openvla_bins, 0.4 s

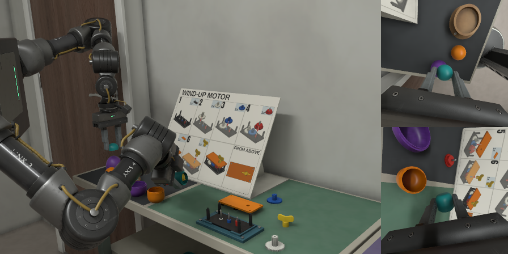R -34 144 1155, 34 49 80, 14 -87 48, 37. L -270 63 1414, 5 97 23, -75 19 -63, 38. Camera 1271, -6 -97 -23

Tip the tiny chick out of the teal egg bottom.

125 126 128 107 132 75 68 128 128 128 128 128 128 74
